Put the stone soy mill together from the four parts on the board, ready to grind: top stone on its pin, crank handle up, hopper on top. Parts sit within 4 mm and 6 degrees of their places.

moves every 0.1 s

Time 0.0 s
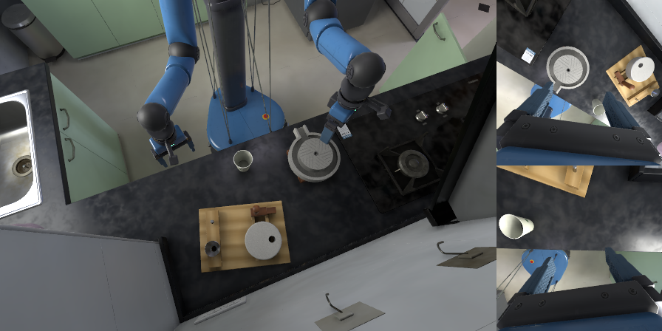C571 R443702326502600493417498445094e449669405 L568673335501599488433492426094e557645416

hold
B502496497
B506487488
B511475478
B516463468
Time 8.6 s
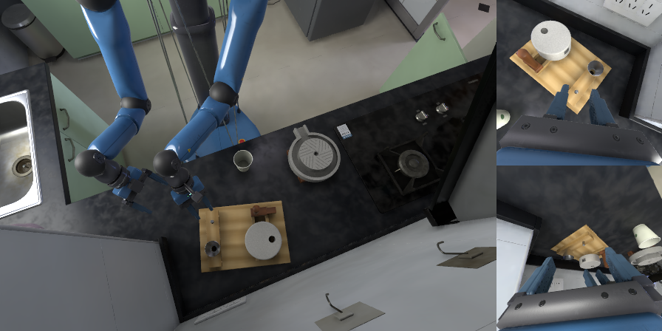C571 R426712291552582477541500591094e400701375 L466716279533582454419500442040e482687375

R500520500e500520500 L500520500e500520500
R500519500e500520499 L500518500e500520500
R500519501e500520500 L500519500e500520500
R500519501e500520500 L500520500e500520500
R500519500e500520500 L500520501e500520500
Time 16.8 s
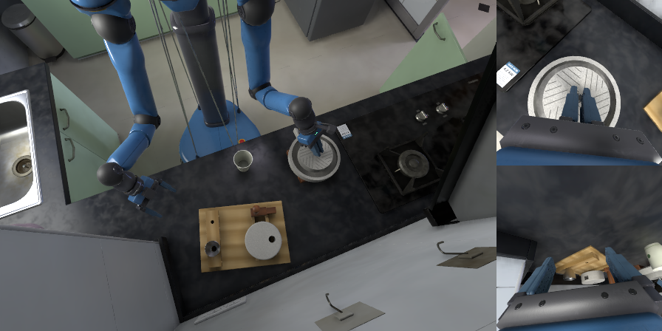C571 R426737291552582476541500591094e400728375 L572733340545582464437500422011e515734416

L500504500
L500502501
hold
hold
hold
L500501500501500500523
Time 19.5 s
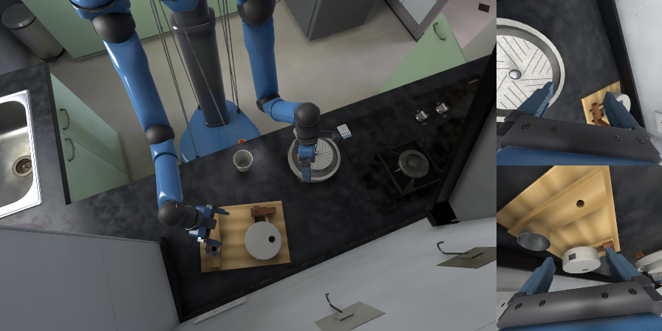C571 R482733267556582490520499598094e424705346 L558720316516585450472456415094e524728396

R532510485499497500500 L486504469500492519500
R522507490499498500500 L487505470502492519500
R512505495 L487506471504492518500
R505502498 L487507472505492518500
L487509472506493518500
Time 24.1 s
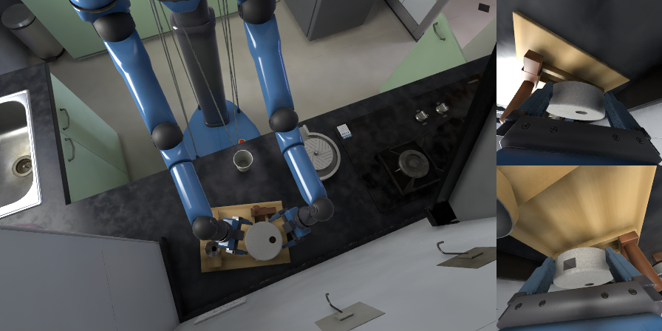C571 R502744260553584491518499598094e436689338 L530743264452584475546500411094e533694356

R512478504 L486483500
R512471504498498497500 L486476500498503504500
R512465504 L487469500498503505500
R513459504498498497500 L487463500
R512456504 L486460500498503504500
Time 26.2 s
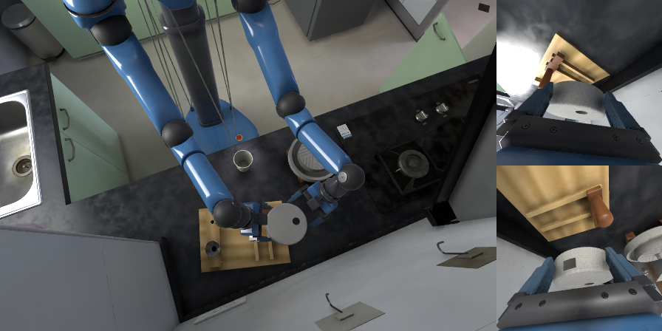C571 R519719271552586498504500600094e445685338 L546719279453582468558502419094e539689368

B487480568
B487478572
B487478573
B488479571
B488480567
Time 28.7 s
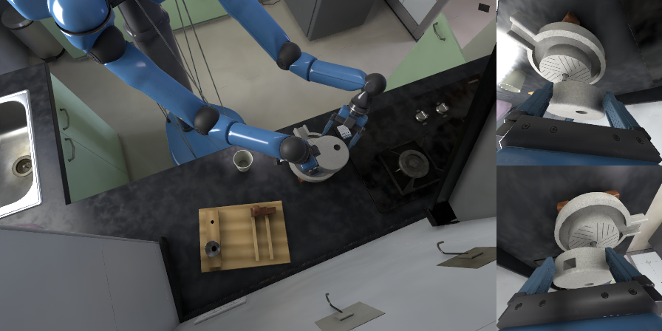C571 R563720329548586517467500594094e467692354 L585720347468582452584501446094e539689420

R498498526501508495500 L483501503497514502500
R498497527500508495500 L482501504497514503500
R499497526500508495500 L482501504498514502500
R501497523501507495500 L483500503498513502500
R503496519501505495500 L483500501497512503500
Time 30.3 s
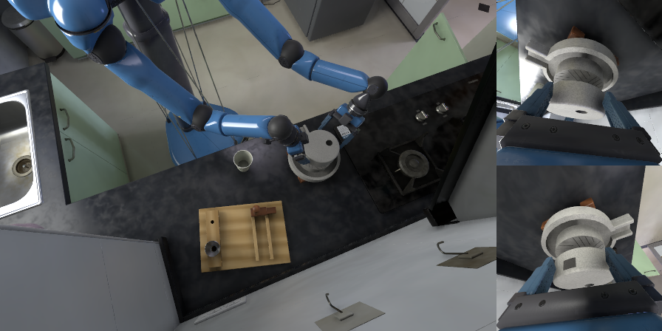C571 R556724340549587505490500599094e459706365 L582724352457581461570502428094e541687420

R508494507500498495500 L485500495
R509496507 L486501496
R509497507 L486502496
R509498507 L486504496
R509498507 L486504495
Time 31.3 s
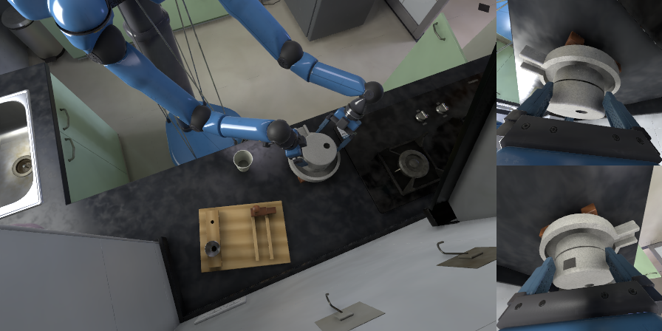C571 R556731340549587505490500599094e457709366 L581730352457581461569502428094e540688421

R509496506 L486501495
R509497506 L486502495
R509499506 L486504495
hold
hold
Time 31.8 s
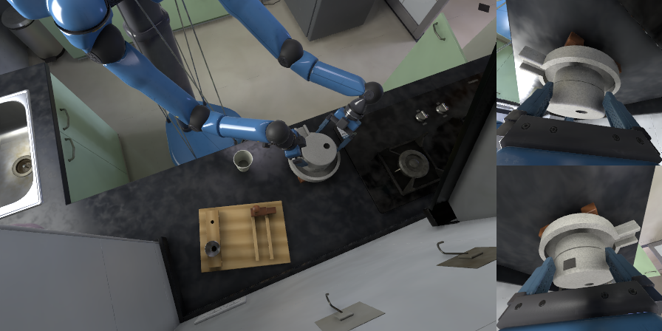C571 R556731340551586505490500599094e457709366 L581731352457581460570502428094e541687421

R503499504499498497510 L491504497499505502510
R498498502 L496504499
R495497500 L500502501
R493494498 L502497503
R494487497 L503488503
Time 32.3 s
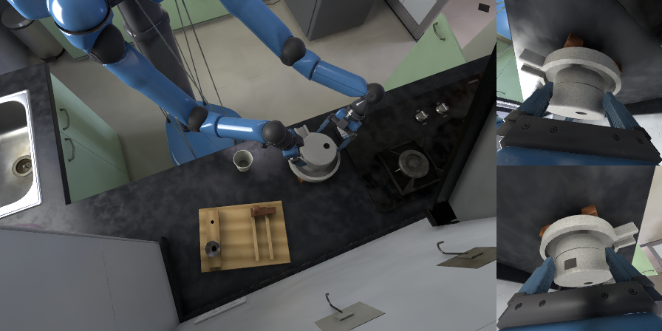C571 R554730340553585506488501599094e455711366 L582731353454580461567502426094e543684420

R496481497500500500466 L503479502500500500500
R490478492500503500500 L503471501499495499500
R480479485500506501500 L504468502499490497500
R469488476500509501500 L504473508499485496500
R461498468500512501500 L504479514499481496500
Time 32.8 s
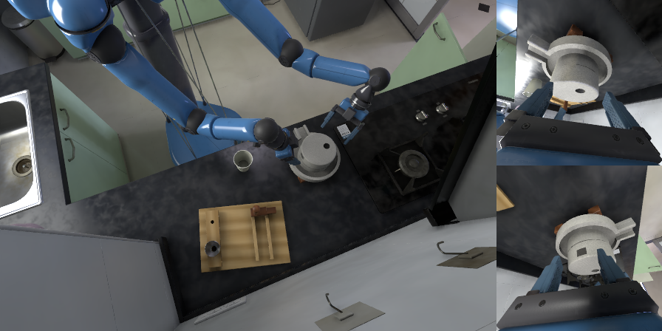C571 R545720333553585501497501600060e453712363 L584717354464581454577498436094e541690423

R458502465500513500500 L503488516499481498500
R459502465500513500500 L503495516500482500500
R459503465500513500500 L504499516501483501500
R458503464500514500500 L504499517501483501500
R458503465500514500500 L504499519501483502500
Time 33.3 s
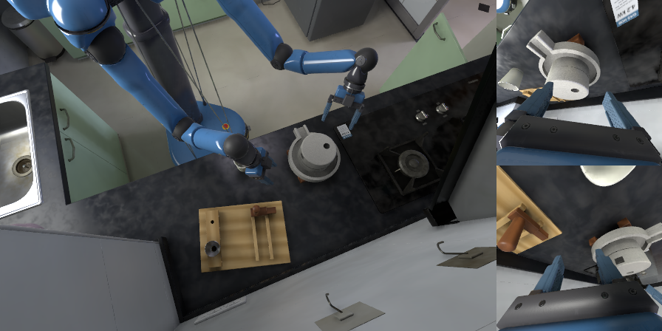C571 R522722313552585487523501597060e440719359 L586714363483582445594497467094e535703431

R459503466499514499500 L504499521501484502500
R462504467499515498500 L504499522500484501500
R468506468499516498500 L504500522500484502500
R479514470499514498500 L505500520499484502500
R490522473499510499500 L504500517499483502500
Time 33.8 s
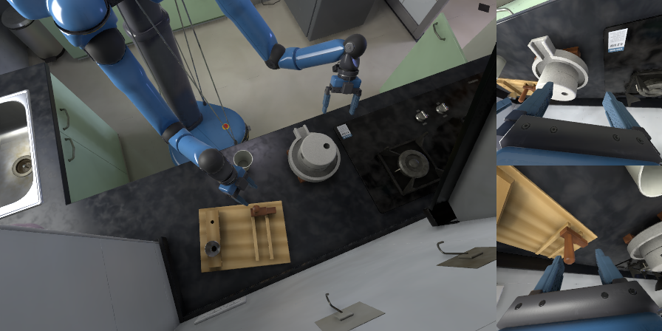C571 R503726294549583472549500587060e429723358 L589713375499581442600500498094e530711439

R500521481500507499500 L504500516498484501500
R505516490500505499500 L504500515497486501500
R505508497499503499500 L503500515498491501500
R502502500 L502499515499496500500
L501499510
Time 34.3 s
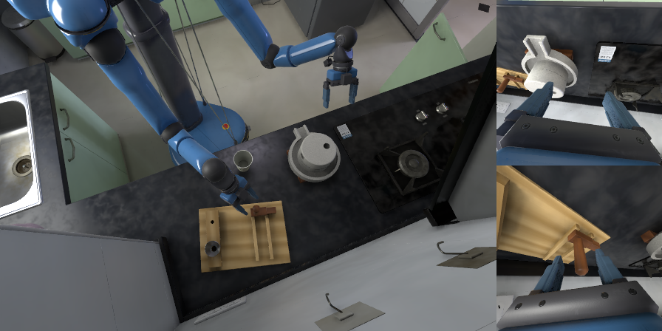C571 R504733289548582468556500583060e428724359 L590714383510579440598502520094e526716444

R500500500 L500500504
hold
hold
hold
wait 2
L500499500
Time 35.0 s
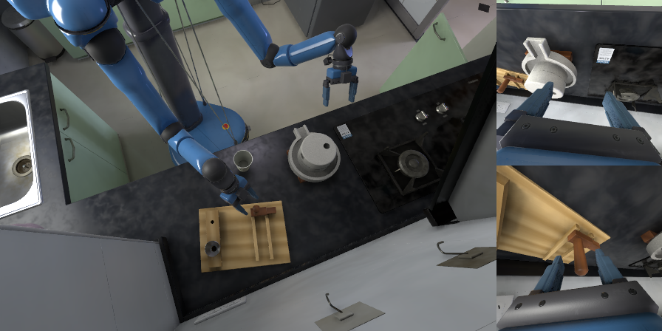C571 R505733289548582468556500583060e428724359 L591714385510579440598502520094e526716445

R500499501
L500499501
hold
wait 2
R503505497
R507510495
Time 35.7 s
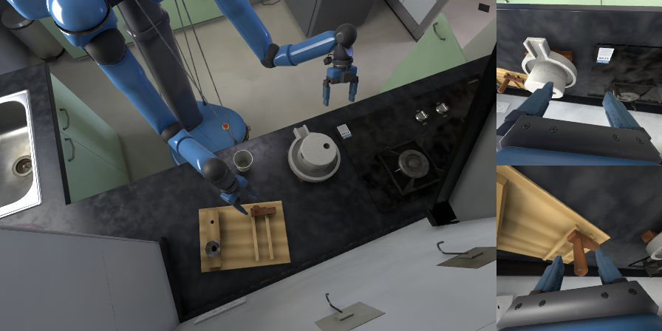C571 R505734289548582468556500583060e428724359 L591713385510579440598502520094e526716445

R509514494
R509515494
R509516494
R508515494
R507513494
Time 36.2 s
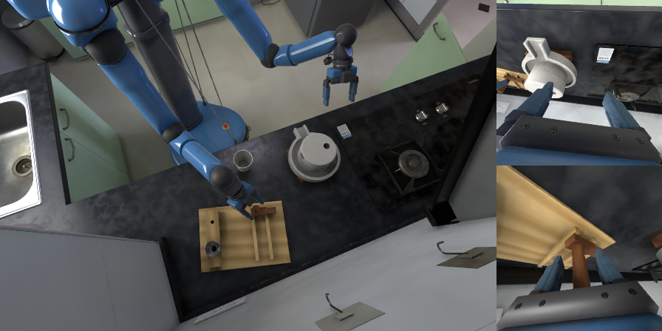C571 R510743285548582468556500583060e430723358 L591713385510579440598502520094e526716445

R506510495
R504505498
R501501500
hold
R499500500500500500460
R500500500500500500460
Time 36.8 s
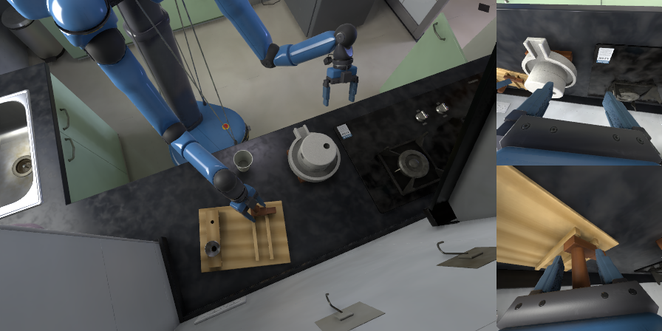C571 R512746284548582468556500583060e431722357 L591713385510579440598502520094e526716445

R500500500500500500460
hold
R500499501500500500462
hold
hold
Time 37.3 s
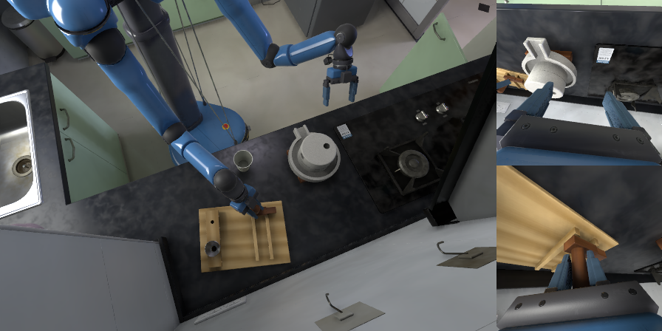C571 R512746284548582468556500583029e431722357 L591713385510579440598502520094e526716445

hold
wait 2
R499494500
R500488500
R503478504
R506469510500498500500
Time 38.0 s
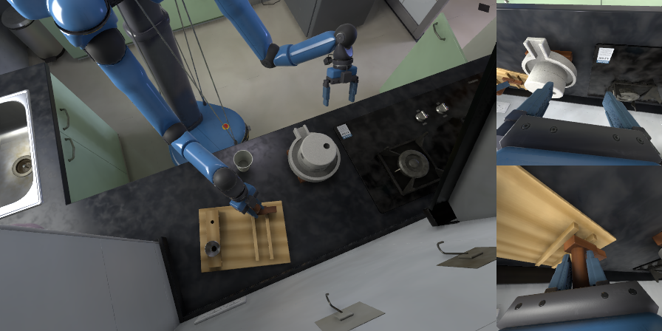C571 R512740284548582468556500583029e432721356 L591713385510579440598502520094e526716445

R512464520500495500500
R517465530500493500500
R522473539501492501500
R525482543501492500500
R527491545500492500500 L500500500
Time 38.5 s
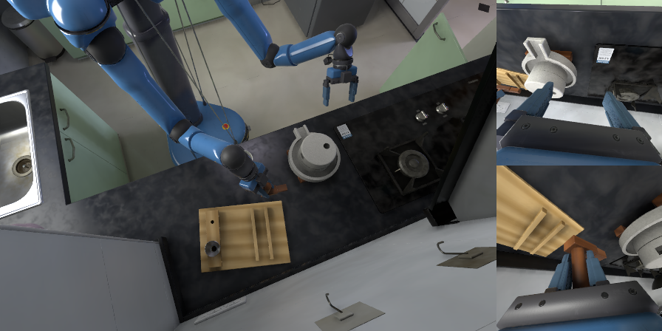C571 R523724302551582475545500589029e439719359 L591713385510579440598502520094e526716445

R527497546500492500500
R525499544500493500500
R523499540500494499500
R518499531500495499500
R511500520501496500500
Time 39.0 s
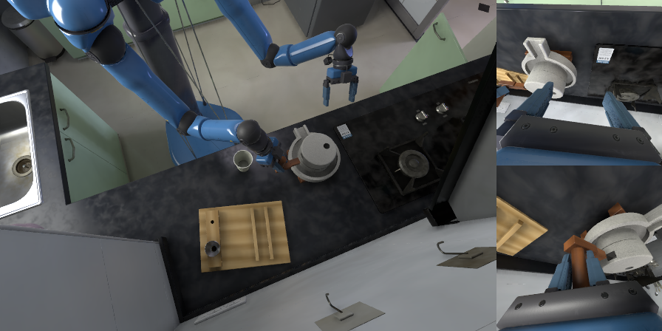C571 R536724325554582481533500594029e444719367 L591713385510579440598502520094e526716445

R505500510
hold
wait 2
R500499500
hold
hold
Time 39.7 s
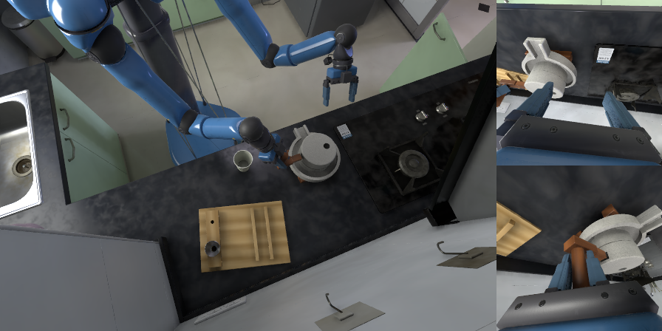C571 R537724327554582482532499595029e445719367 L591713385510579440598502520094e526716445

hold
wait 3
R501499501499501499500
R503499502
R505500503500500500500
R508499504
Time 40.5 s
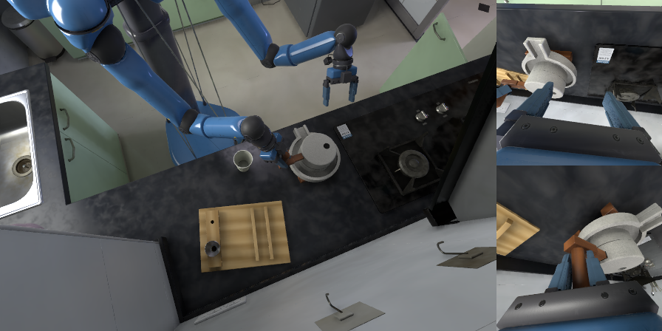C571 R538724328555582481533500595029e445719368 L591713385510579440598502520094e526716445

R510499504
R512499504
R512499505
R511499505
R510499504
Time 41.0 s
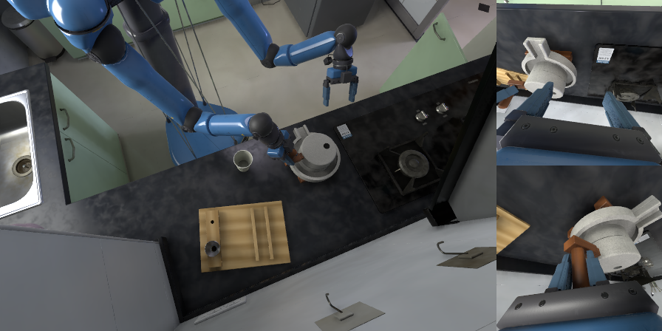C571 R545724331555582482532500595029e449716369 L591713385510579440598502520094e526716445

R508499503
R506500502
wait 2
R500499501
hold
R500500501500500500517
hold
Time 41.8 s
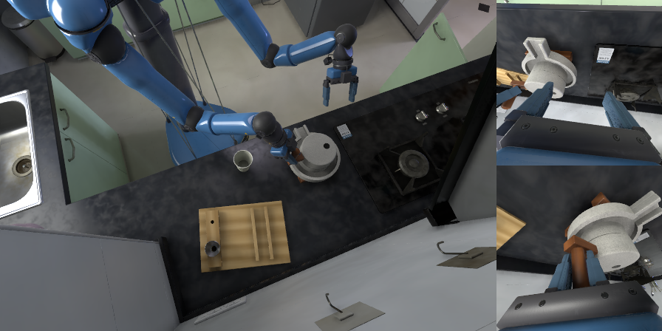C571 R547724331555582481533500595029e451715369 L591713385510579440598502520094e526716445

hold
hold
hold
hold
R499498500
R495492501
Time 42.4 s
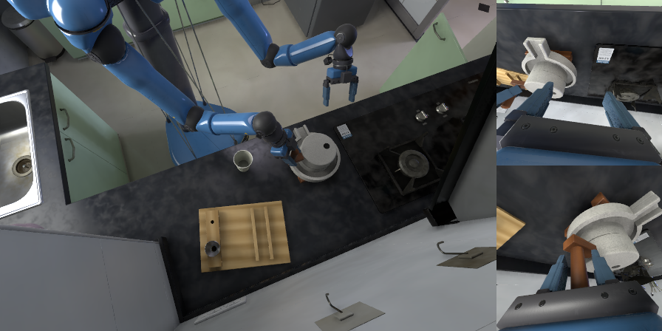C571 R547724331555582482532500595046e451715369 L591713385510579440598502520094e526716445

R490485503
R486479505
R482476505500500500532
R476477499500502500500
R470481492500504500500
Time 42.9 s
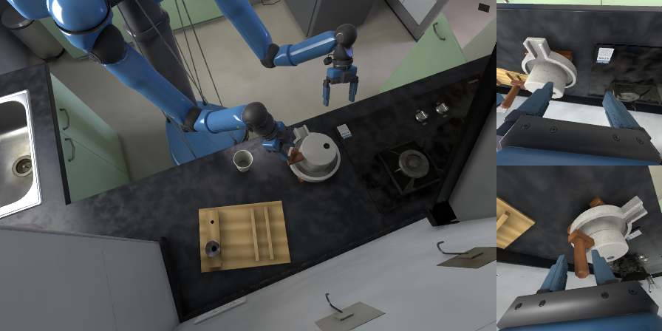C571 R538712333555581481534500594046e450716368 L591713385510579440598502520094e526716445

R462486484500506501500
R457489478500507501500
R456494473500507500500
R457499469500508500500
R460505465500509501500
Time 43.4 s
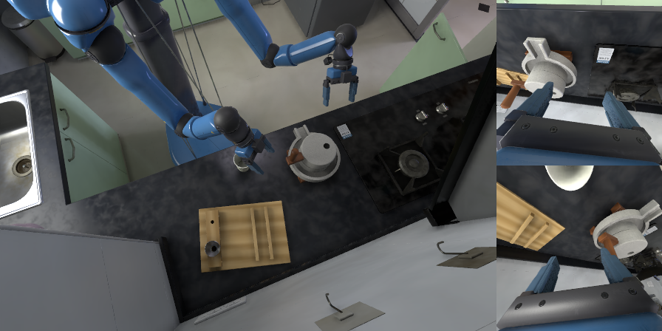C571 R516708320552581474545500589078e441720364 L591713385510579440598502520094e526716445

R464509463499509501500
R468514461499509500500
R470516460499509499500
R470518460499509500500
R471518460499509500500
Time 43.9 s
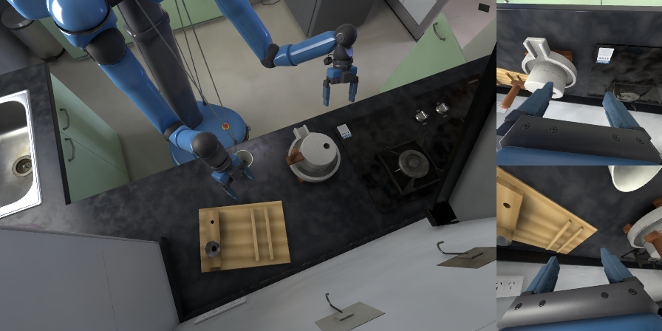C571 R498715298547581465560501580078e430723359 L591713385510579440598502520094e526716445

R471518461499508499500
R471517461499508499500
R471517460499508499500
R471518460499508499500
R471518461499508499500
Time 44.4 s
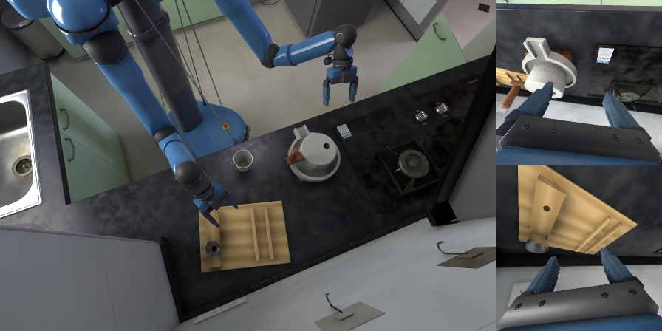C571 R482726276542580457571500570078e421725356 L591713385510579440598502520094e526716445

R472517461498508499500
R474515463498508499500
R476514467499507499500
R482510476499505499500
R489506484499503499500
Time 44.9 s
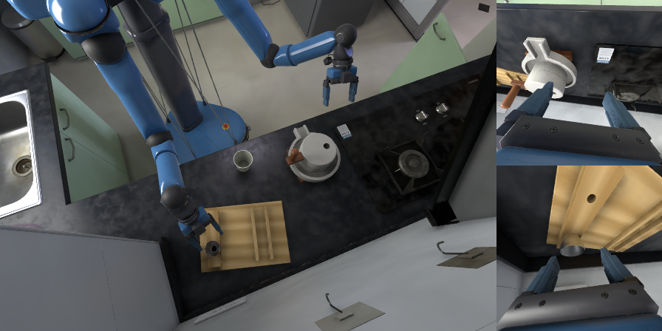C571 R469734258538578451579500561078e416724351 L591713385510579440598502520094e526716445

R494503492499502500500
hold
hold
R500499500
hold
hold
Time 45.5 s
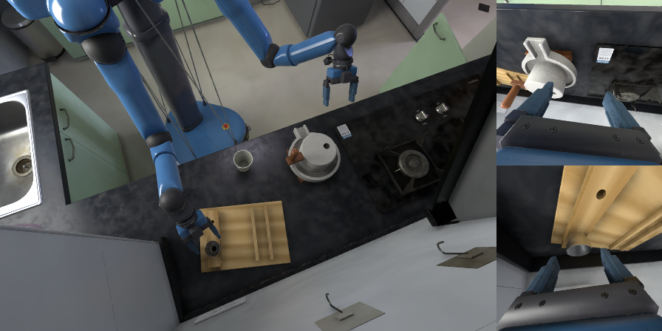C571 R467735255537578449581500559078e416724350 L591713385510579440598502520094e526716445

R503505497
R505511493
R506514491
R507515491
R507513492
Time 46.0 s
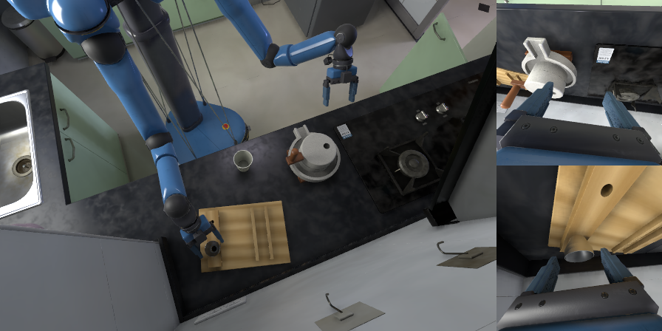C571 R470741251537578449581500559078e417723349 L591713385510579440598502520094e526716445

R505510493
R503505496
hold
hold
R499500500500500500464
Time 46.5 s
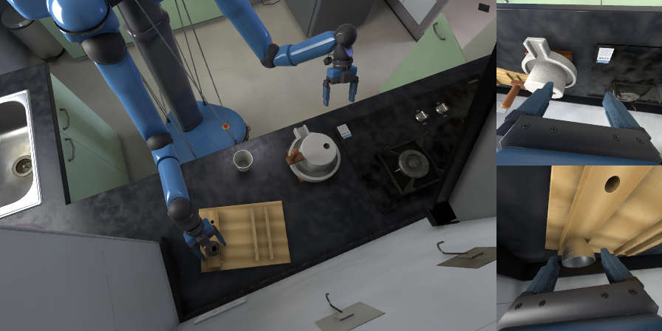C571 R471744249537578449581500559078e418722348 L591713385510579440598502520094e526716445

hold
R500500500
hold
hold
hold
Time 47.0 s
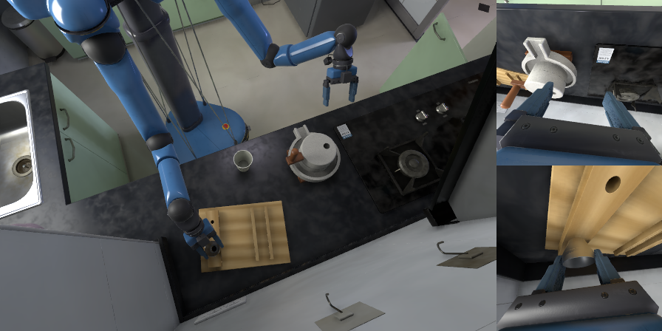C571 R471744249537578449581500559055e418722348 L591713385510579440598502520094e526716445

hold
hold
R500494500
R500488500
R500483501
R501480502
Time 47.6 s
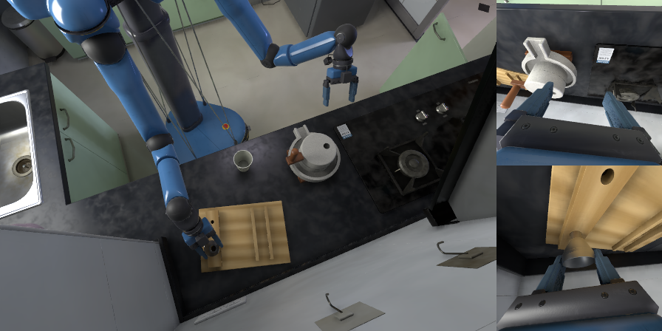C571 R471738249537578449581500559055e418721347 L591713385510579440598502520094e526716445

R507476506
R514474512
R524475521500499500500
R533477528500497500500
R537478531500497500500
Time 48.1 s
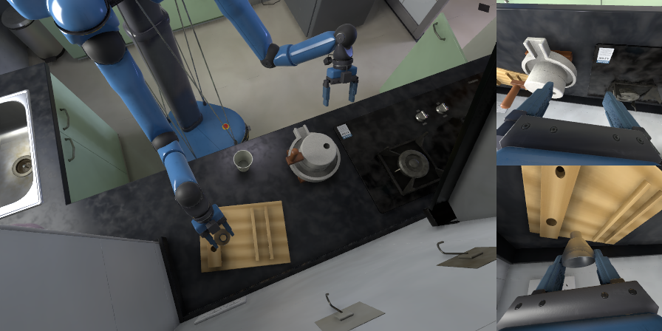C571 R484725260538578450579500561055e424720347 L591713385510579440598502520094e526716445

R537479532500497500500
R537480532501497500500
R537480531501497500500
R537480531500498500500
R537480532500498500500
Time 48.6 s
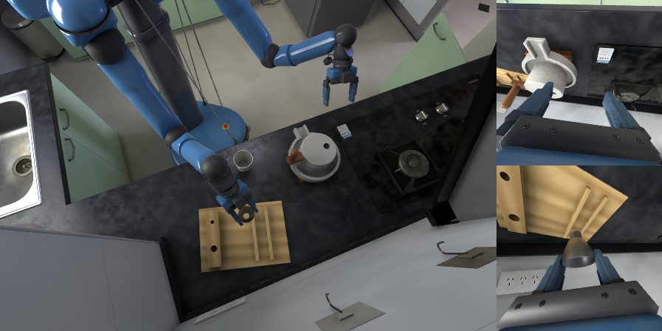C571 R505714278540578452576500564055e435717351 L591713385510579440598502520094e526716445

R537480533500497500500
R537479532500497500500
R537480531500498500500
R538480532500497499500
R537480532500497499500
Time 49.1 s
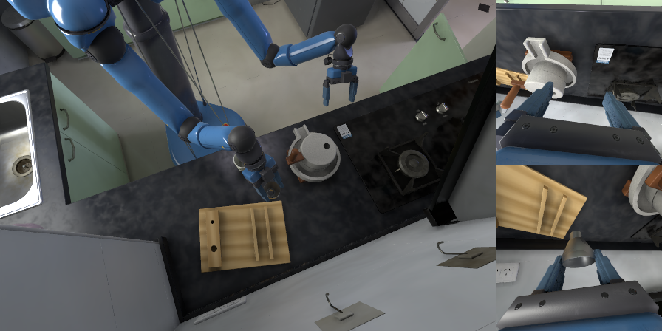C571 R525703296543578454573500568055e449711355 L591713385510579440598502520094e526716445

R536480532500497500500
R537480532
R537480532500498500500
R538484533500497500500
R539489534500496499500
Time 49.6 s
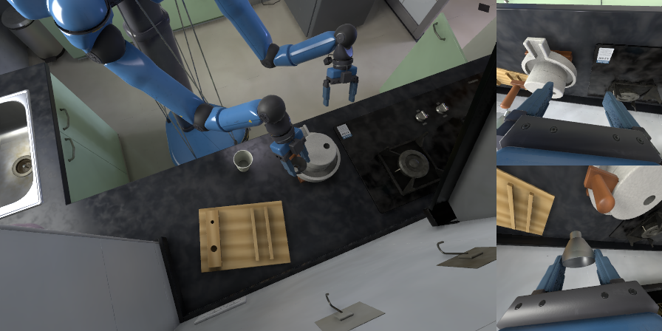C571 R547693314545578456570500572055e463701362 L591713385510579440598502520094e526716445

R539496534500497499500
R538504534500497500500
R538512533500497500500
R536519531500498499500
R534523530500497499500
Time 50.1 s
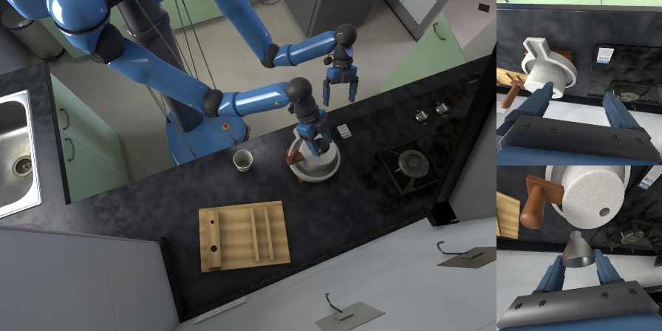C571 R568699333547578458566500575055e472694372 L591714385510579440598502520094e526716445

R532524528500497499500
R527521523500498499500
R520518518500498500500
R513515511
R507513506
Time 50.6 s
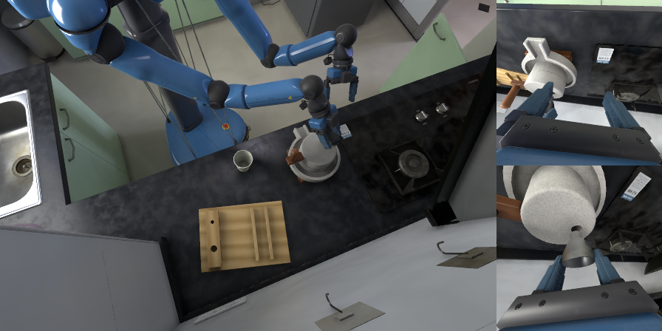C571 R579710343548578460564500577055e476689378 L591714385510579440598502520094e526716445

R502508502
hold
R499500500
hold
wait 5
R500500500
